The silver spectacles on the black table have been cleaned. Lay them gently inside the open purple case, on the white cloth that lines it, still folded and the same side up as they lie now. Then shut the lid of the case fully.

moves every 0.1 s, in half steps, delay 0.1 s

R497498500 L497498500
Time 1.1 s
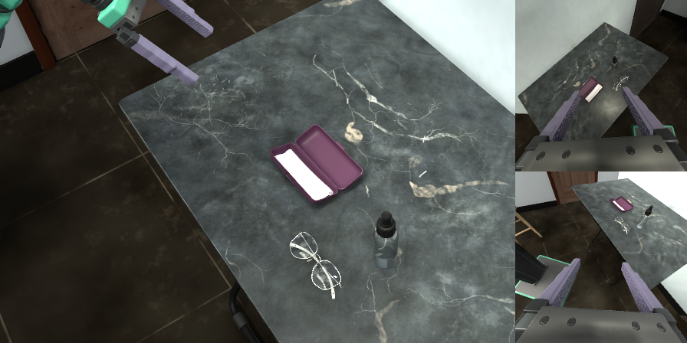C552 R457717316504564576600498497080e385702258 L458674437565576491480505402080e366674460

R499504498 L497504500
R499516498e501518502 L497516497e503518500
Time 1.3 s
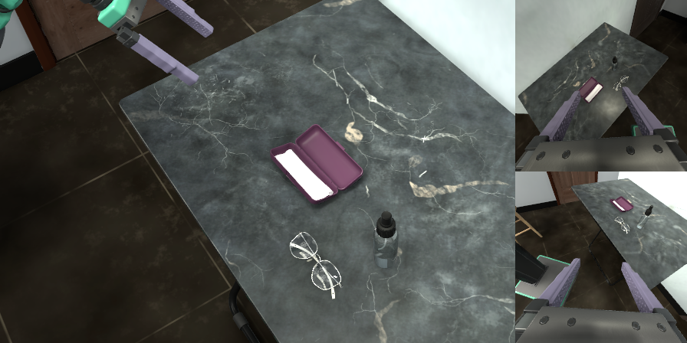C552 R457717316504565576600498497080e385702258 L458675437564576491480505402080e366674460

R497532500e500536500 L497530497e503536500
R497544500e500546500 L497544500e500544500
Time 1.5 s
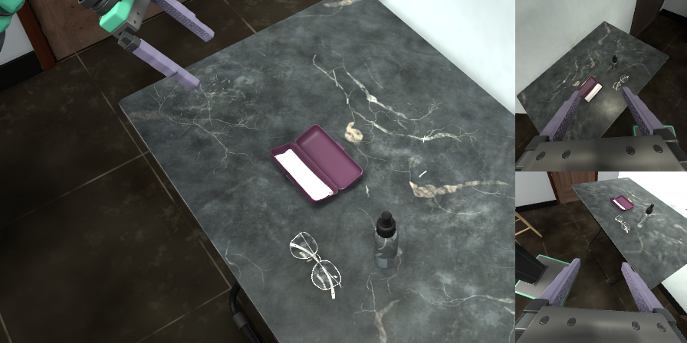C552 R457722316504565576600498497080e385706258 L458679437564576491480505402080e366678460

R499552498e498548501 L497552500e494546499
R499550498e498546501 L497548500e494544499
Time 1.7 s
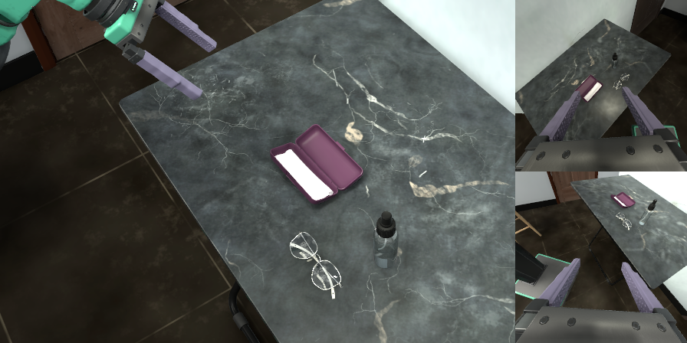C552 R457727316504565576600498496080e384711258 L458685437564576491480505402080e365683460

R496542498e500542500 L497542500e500542500
R496538498e500540500 L497538497e503542500
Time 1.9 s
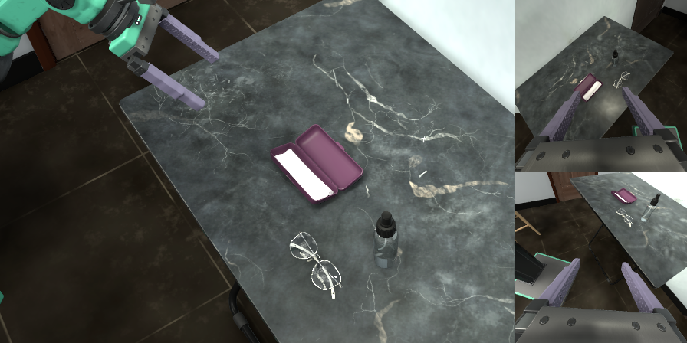C552 R457732316504565576600498497080e384716258 L458690437565576491480505402080e365688460

R499532498e503538500 L497532497e506538501
R499520498e504530502 L499520498e511532501
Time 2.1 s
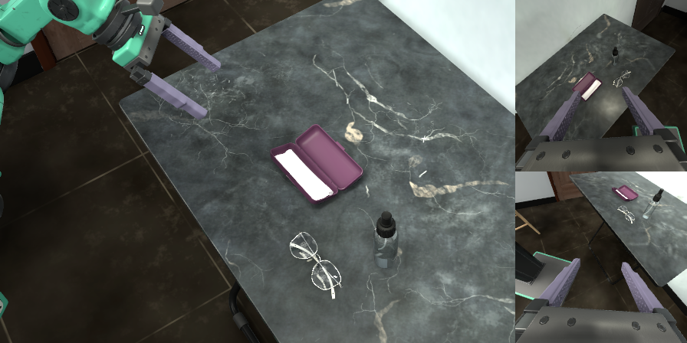C552 R457736316504564576600498496080e384720258 L458693437565576491480505402080e365692460

Re503514500
hold
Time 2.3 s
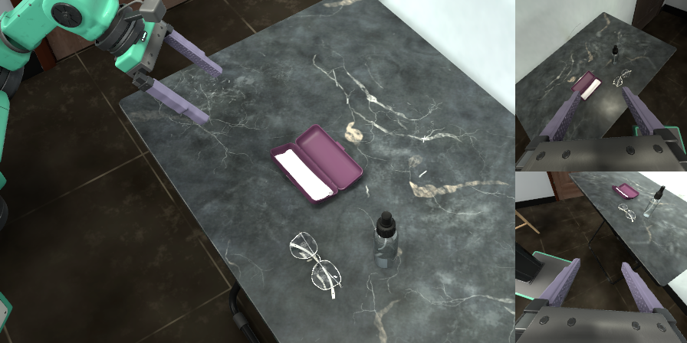C552 R457737316504564576600498496080e385722258 L458694437564576491480505402080e366695460

hold
R497500500 L505520488500498497500
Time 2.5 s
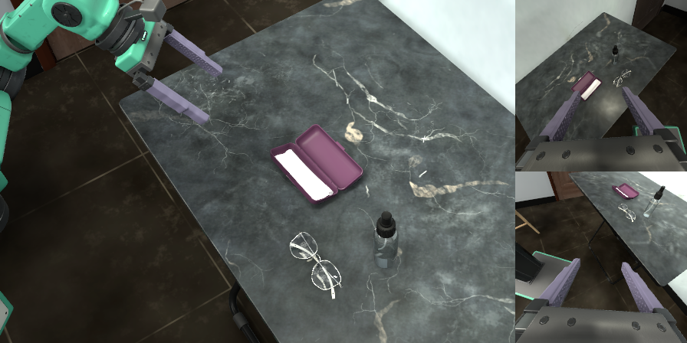C552 R457737316504564576600498496080e385722258 L458694437564576491480505402080e367695460

L515546477501498494500
L524564470502496493500
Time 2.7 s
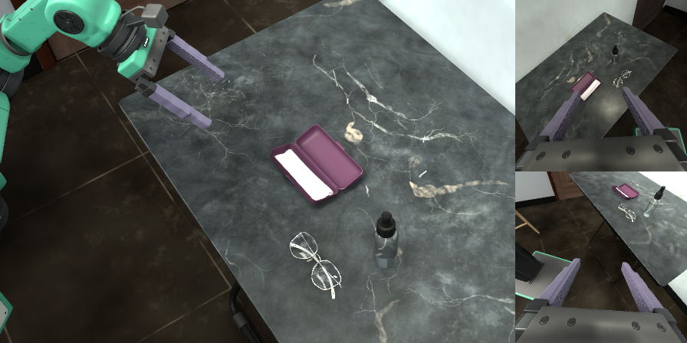C552 R457737316504565576600498497080e385722258 L460699435566575492481506402080e364695460

L529574466501496492500
L531580462501496492500
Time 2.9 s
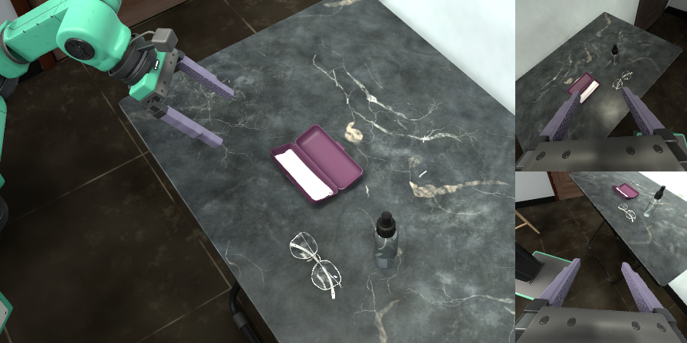C552 R457737316504565576600498496080e385722258 L463708431568573493483507402080e362695459

L531582459499496490500
L531582459499496490500
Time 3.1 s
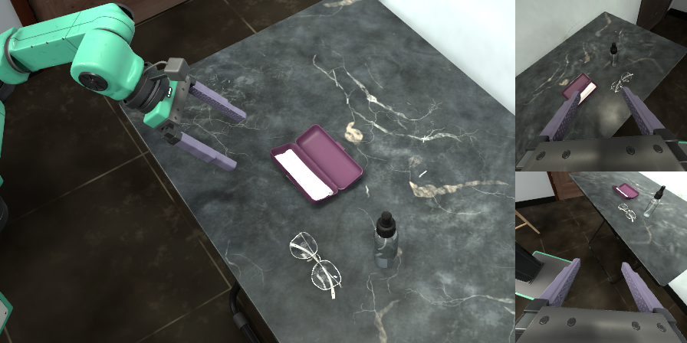C552 R457737316504565576600498497080e385722258 L467717427571571495485508401080e362695459

L531582462501496492500
L531582462501496492500e537502503
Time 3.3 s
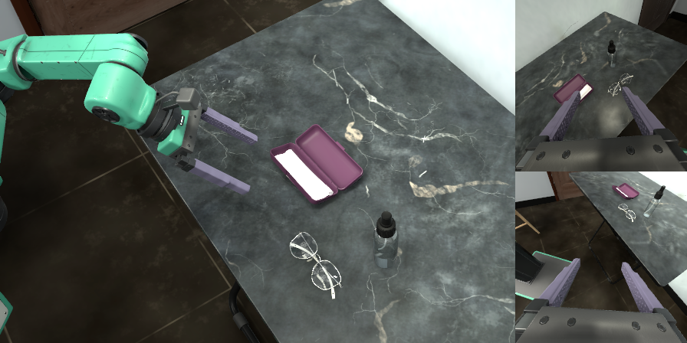C552 R457737316504565576600498496080e385722258 L471726423573569496487508401080e365694460

L531582459501496489500e548506502
L531578462501496489500e551508502
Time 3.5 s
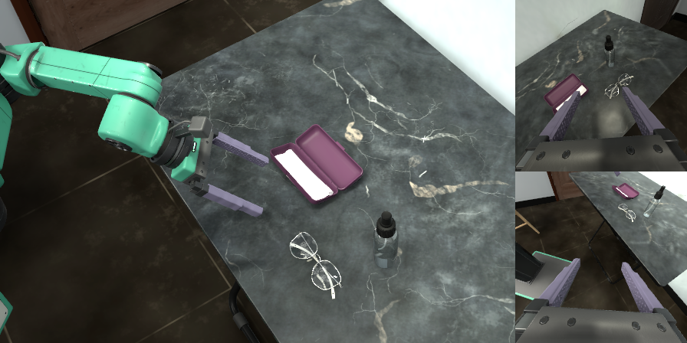C552 R457737316504565576600498496080e385722258 L475735419575566498489509401080e369695460

L527572464501496492500
L523558471501496494500
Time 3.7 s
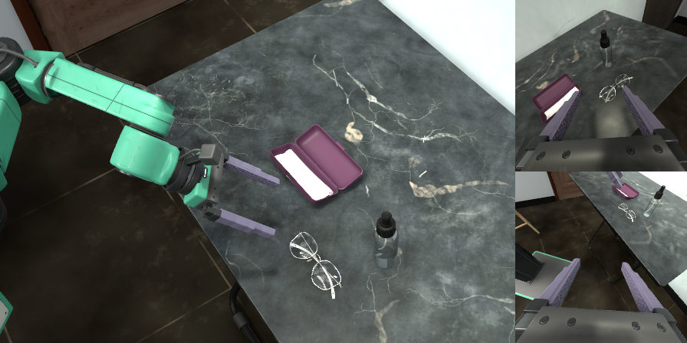C552 R457737316504565576600498496080e385722258 L478743415577563499490510401080e375696460

L515542477501496494500
L507522489
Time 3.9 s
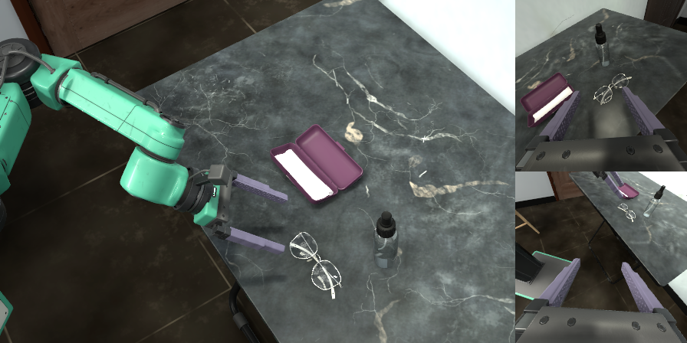C552 R457737316504565576600498496080e384722258 L480748412578562500492510401080e380696459

L499506496
hold
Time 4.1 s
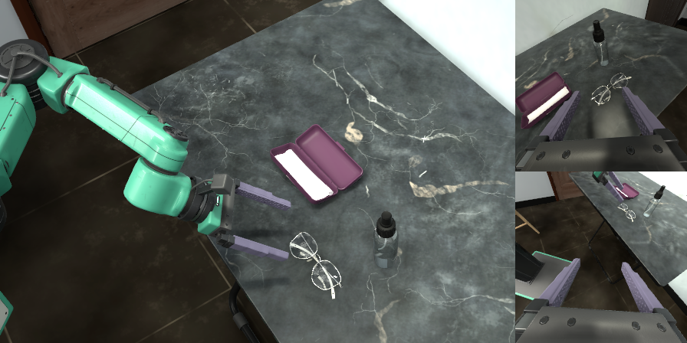C552 R457737316504565576600498496080e384722258 L480750412579562500492510401080e381697459

hold
hold
L500498500
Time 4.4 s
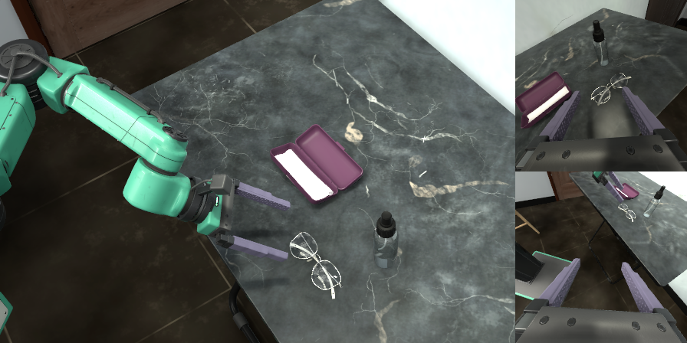C552 R457737316504565576600498496080e384722258 L480749412579562500492510401080e381697459

L506506501500500500479
L515522503
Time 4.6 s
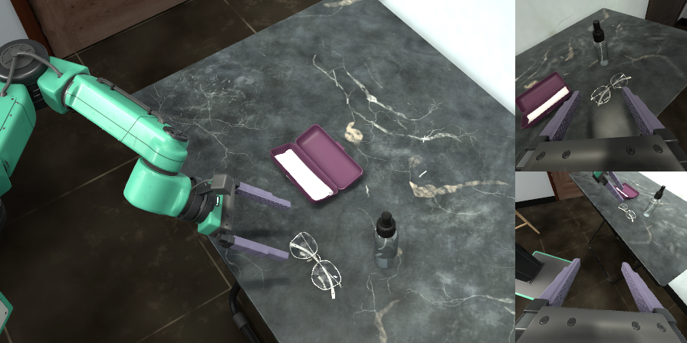C552 R457737316504564576600498496080e384722258 L480750412579562500492510401080e381697459

L525538505500500497500
L529546507
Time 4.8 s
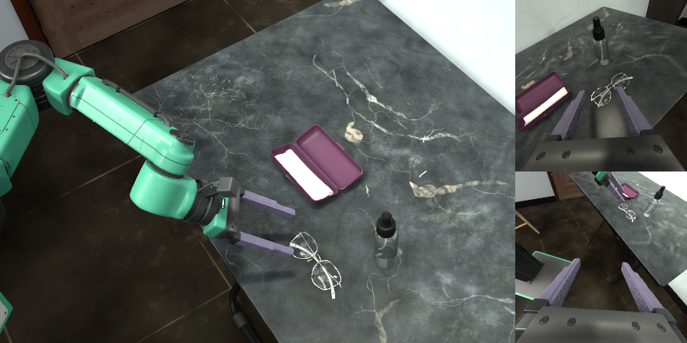C552 R457737316504565576600498496080e384722258 L483753412579561500492510401059e383697459

L524542506
L514530504
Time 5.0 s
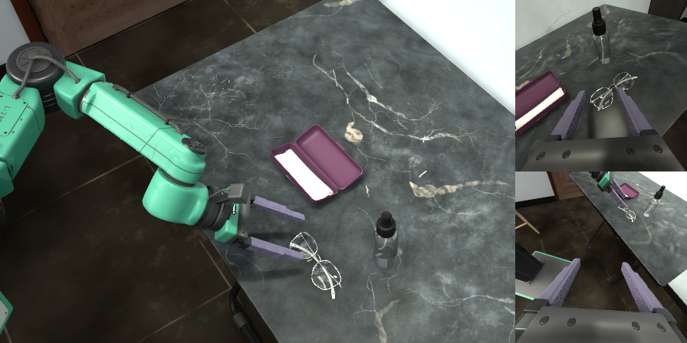C552 R457737316504565576600498496080e385722258 L487759413579561500492510401059e388698458

L506520501499500498500
L501514502
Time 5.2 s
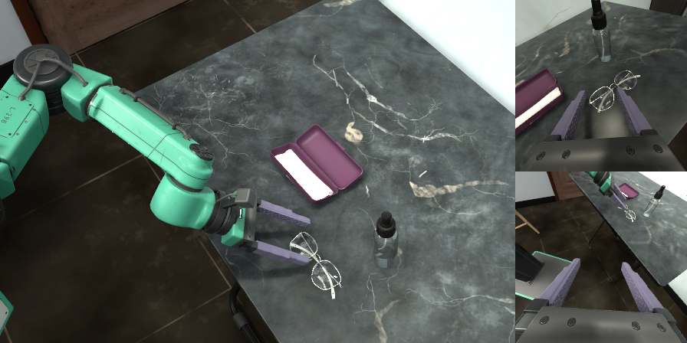C552 R457737316504565576600498496080e384722258 L488762413580561500493510401059e389699458

L500508500
L499504498
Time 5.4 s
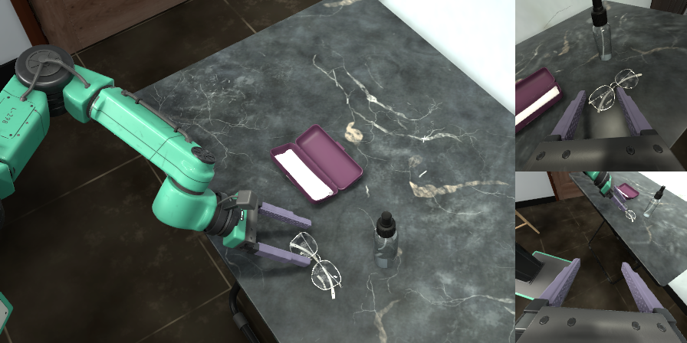C552 R457737316504565576600498496080e384722258 L488763414580561500493510401059e389699457

hold
hold
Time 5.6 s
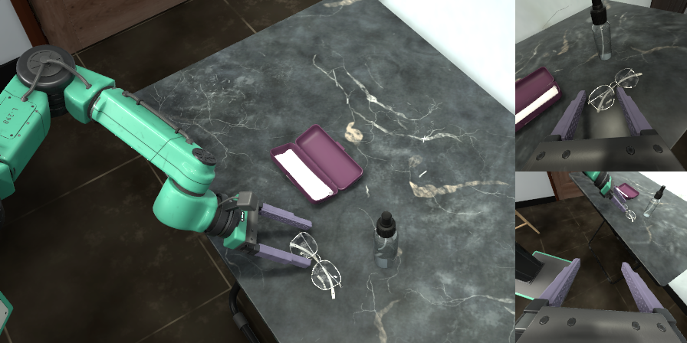C552 R457737316504565576600498496080e384722258 L488763413580561500493510401059e390699457

L497496500
L497496500500500500497
hold
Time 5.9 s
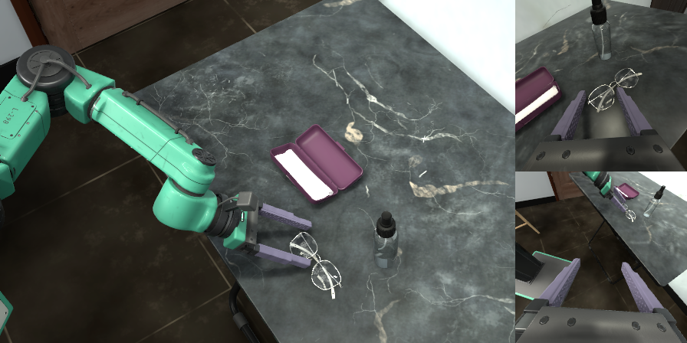C552 R457737316504565576600498496080e384722258 L488763414580561500493510401059e389699457

hold
L499498498500500500497
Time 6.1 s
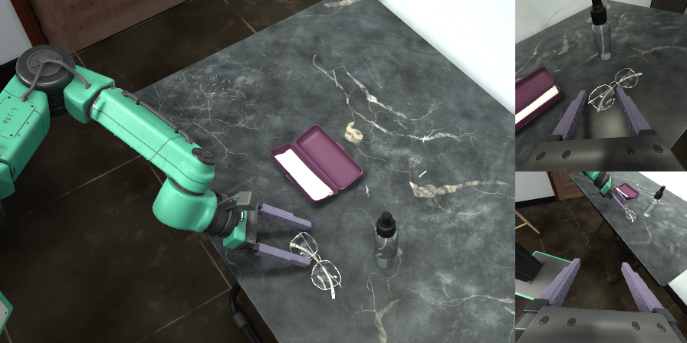C552 R457737316504565576600498496080e384722258 L488763414580561500493510401056e389699457

hold
L497498500500500500497
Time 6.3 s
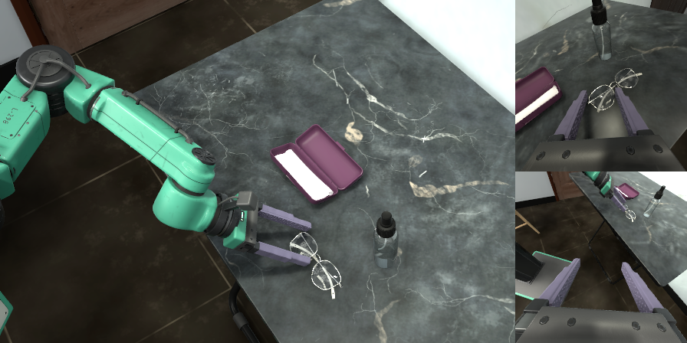C552 R457737316504565576600498497080e384722258 L488763413579561500493510401053e390699457

hold
L497498500500500500497
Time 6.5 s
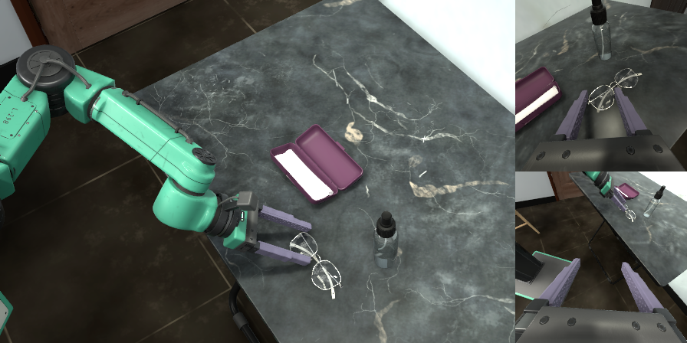C552 R457737316504564576600498497080e384722258 L488763414579561500493510401050e389699457

hold
L499498498502500499497
L499490498
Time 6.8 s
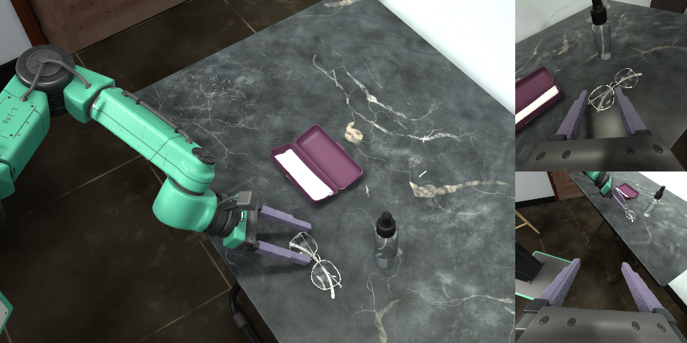C552 R457737316504564576600498497080e384722258 L488763414579561500493510401050e390699457

L499476498
L498458501
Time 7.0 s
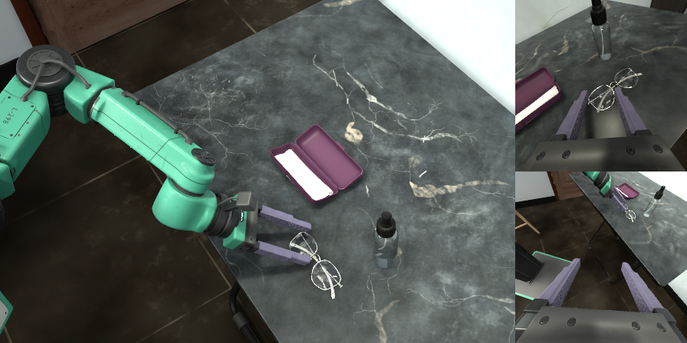C552 R457737316504565576600498497080e384722258 L488762413580560500493510401050e389699458

L498446501
L499440511498500501500
